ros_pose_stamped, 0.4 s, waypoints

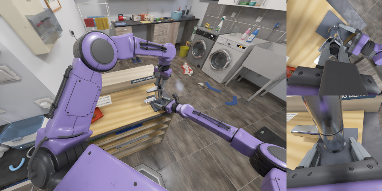R 580 117 41, 33 86 -39, 93 -35 0, 78. L 589 138 196, 0 0 -100, -23 -97 0, 26. Base. Head 26 48. Camera 116 33 613, 60 29 -74, 44 -90 0
right_pose: {position: {x: 0.5799, y: 0.1166, z: 0.0412}, orientation: {x: -0.686, y: -0.474, z: -0.454, w: 0.313}}
right_gripper: {position: 0.0780}
left_pose: {position: {x: 0.5895, y: 0.1383, z: 0.1960}, orientation: {x: 0.993, y: -0.114, z: -0.002, w: 0.002}}
left_gripper: {position: 0.0255}
base: {forward: 0.0000, left: 0.0000, turn_left: 0.000}
head: {pan: 0.452, tilt: 0.838}

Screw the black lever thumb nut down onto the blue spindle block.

right_pose: {position: {x: 0.5808, y: 0.1163, z: 0.0244}, orientation: {x: -0.693, y: -0.481, z: -0.442, w: 0.305}}
left_pose: {position: {x: 0.5940, y: 0.1397, z: 0.1930}, orientation: {x: 0.865, y: -0.501, z: -0.003, w: 0.002}}
left_gripper: {position: 0.0205}
base: {forward: 0.0001, left: 0.0000, turn_left: -0.001}
